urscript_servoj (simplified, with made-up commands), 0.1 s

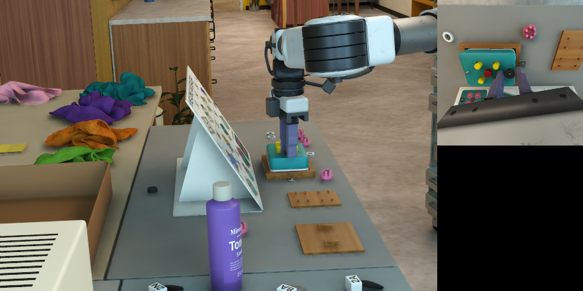R joints -23 91 98 127 94 82 76, 533 -248 59, 1 0 -100, 0 100 0, 26. Torso joints 574. Base. Camera 1008 1080 497, -23 -93 -29, -97 25 -4
servoj([-0.3998, 1.5928, 1.7155, 2.2164, 1.6474, 1.4387, 1.3232])
rq_move(194)
set_torso([0.574])
set_base([0.000, 0.000, 0.0000])

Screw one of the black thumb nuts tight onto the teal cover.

servoj([-0.4014, 1.5503, 1.7075, 2.2079, 1.6678, 1.4728, 0.8861])
rq_move(231)
set_torso([0.579])
set_base([0.000, 0.000, 0.0002])
